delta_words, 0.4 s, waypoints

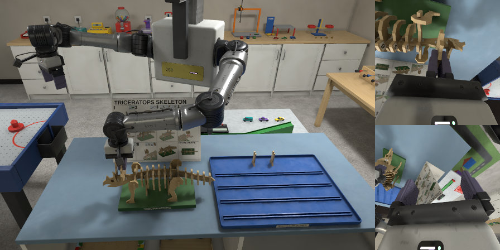R -514 394 935, 0 100 0, -73 0 69, 94. L -241 639 732, 0 100 -1, -100 0 -7, 6. Base. Camera 813, 0 53 84, 100 0 0

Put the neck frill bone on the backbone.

R right 0 L down 11 close 6
